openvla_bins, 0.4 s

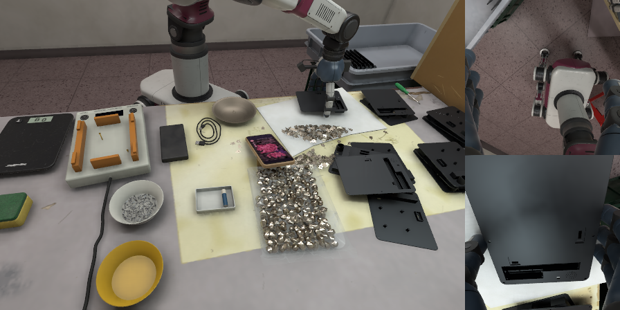R 296 -184 847, 5 68 73, 0 -73 68, 113, tips 0 -68 145, 23 63 147, 0 63 147, -23 63 147. L 331 -585 821, -4 70 72, -57 57 -59, 126, tips 0 76 145, 23 -74 147, 0 -74 147, -23 -74 147. Camera 489, 4 -70 -72

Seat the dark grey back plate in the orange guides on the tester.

128 122 122 128 128 128 198 128 128 128 128 128 128 128 128 128 128 128 128 128 128 128 128 128 128 255 128 128 128 128 128 128 128 128 128 128 128 128
